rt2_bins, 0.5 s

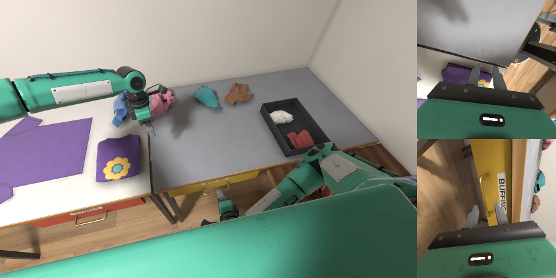R 358 -116 741, 82 1 -57, 57 1 82, 37. L 596 110 962, -20 -5 -98, -96 -20 20, 29. Base. Head -12 54. Camera 127 -15 1508, 57 -12 -81, -21 -98 0

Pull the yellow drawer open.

0 153 129 105 128 126 128 176 128 128 128 128 128 128 189 128 128 128 128 128
